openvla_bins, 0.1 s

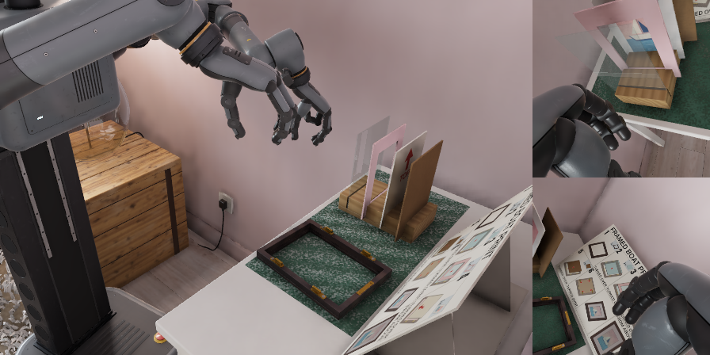R -10 -75 682, 11 84 53, 99 -3 -15, 43, tips 17 16 124, 26 75 125, 6 76 125, -15 76 121. L 100 -101 1106, -23 85 48, -97 -16 -19, 35, tips 17 -19 124, 26 -71 125, 6 -71 125, -13 -40 67. Base. Camera 666, 2 -85 -53

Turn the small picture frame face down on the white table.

128 128 128 128 128 128 94 128 121 130 128 132 129 128 130 129 128 128 128 131 142 118 128 116 124 71 127 136 130 128 124 129 128 125 129 128 127 128 128 128 128
